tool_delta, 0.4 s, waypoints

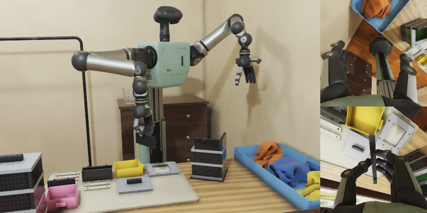R -92 373 1402, 2 100 0, 75 -2 66, 7, tips 0 -12 144, 23 12 146, 0 12 146, -23 12 147. L 475 161 1694, 0 100 0, -72 0 -69, 126, tips 0 76 145, 23 -74 147, 0 -74 147, -23 -74 147. Base. Camera 607, -1 17 99, 100 3 0

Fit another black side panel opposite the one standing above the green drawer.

R452602469499498552493t500515493i500492497m500491496r500489496 L500500500500500500500 B500500500
